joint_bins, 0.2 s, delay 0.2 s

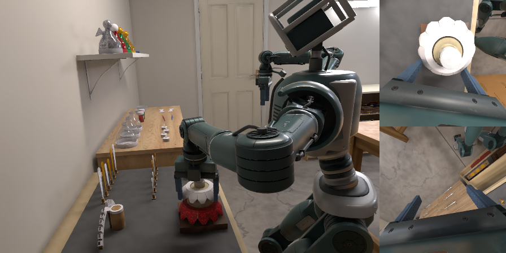R joints 42 119 -24 130 -60 92 -156, 248 -397 1068, 0 0 -100, 0 100 0, 110. L joints 105 86 -110 134 -90 80 -28, 314 309 911, 3 -10 -99, -97 -26 -1, 93. Torso joints 362. Base. Camera 25 931 1306, 42 -87 -26, -90 -42 -5

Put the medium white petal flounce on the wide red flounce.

128 128 128 128 128 128 128 255 125 128 126 128 125 125 128 195 128 128 128 128
